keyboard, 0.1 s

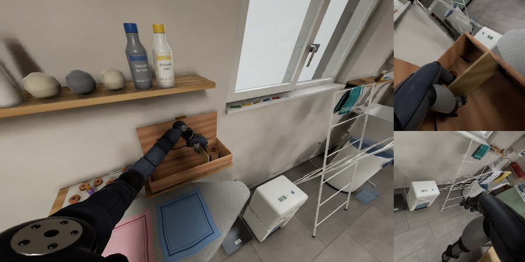R 584 139 -55, 0 100 0, 44 0 90, 96, tips 15 -12 123, 21 106 124, 4 106 125, -13 107 122, -28 104 102. L 25 542 575, 3 100 7, -95 5 -32, 1, tips 15 -36 124, 20 -52 126, 4 -51 124, -12 -50 122, -27 -57 109. Base. Head 26 34. Camera 1581, 0 56 83, 100 0 0

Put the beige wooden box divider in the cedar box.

L> a1 f2 w1 x1
